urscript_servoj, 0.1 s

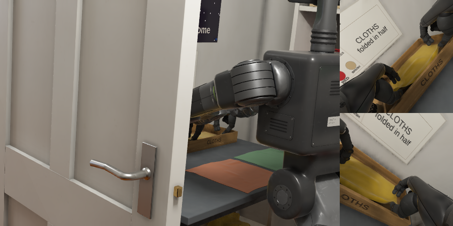R joints 44 36 -34 74 38 -40 11, 673 -297 45, 34 6 -94, 93 14 35, 22, tips 15 30 124, 24 67 125, 6 67 125, -10 40 66, -22 39 59. L joints 69 -2 -86 62 12 -58 76, 634 -105 42, 34 -4 -94, -93 12 -34, 23, tips 15 -29 124, 24 -67 125, 6 -67 125, -10 -40 66, -22 -39 59. Torso joints 300. Base. Camera -895 1161 537, 78 -59 -20, -59 -80 8
servoj([0.7646, 0.6203, -0.5894, 1.2862, 0.6706, -0.7065, 0.1923]) # right
rq_move(197) # right
set_thumb([0.015, 0.030, 0.124]) # right
set_index([0.024, 0.067, 0.125]) # right
set_middle([0.006, 0.067, 0.125]) # right
set_ring([-0.010, 0.040, 0.066]) # right
set_little([-0.022, 0.039, 0.059]) # right
servoj([1.2075, -0.0310, -1.5029, 1.0763, 0.2140, -1.0207, 1.3339]) # left
rq_move(195) # left
set_thumb([0.015, -0.029, 0.124]) # left
set_index([0.024, -0.067, 0.125]) # left
set_middle([0.006, -0.067, 0.125]) # left
set_ring([-0.010, -0.040, 0.066]) # left
set_little([-0.022, -0.039, 0.059]) # left
set_torso([0.300])
set_base([0.000, 0.000, 0.0000])

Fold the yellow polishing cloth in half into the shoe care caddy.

servoj([0.7586, 0.6252, -0.5894, 1.2965, 0.6641, -0.7128, 0.1966]) # right
rq_move(168) # right
set_thumb([0.014, 0.019, 0.126]) # right
set_index([0.023, 0.066, 0.125]) # right
set_middle([0.006, 0.067, 0.126]) # right
servoj([1.2050, -0.0289, -1.5042, 1.0902, 0.2080, -1.0311, 1.3400]) # left
rq_move(184) # left
set_thumb([0.014, -0.024, 0.125]) # left
set_little([-0.021, -0.039, 0.059]) # left
set_base([0.000, 0.000, -0.0006])
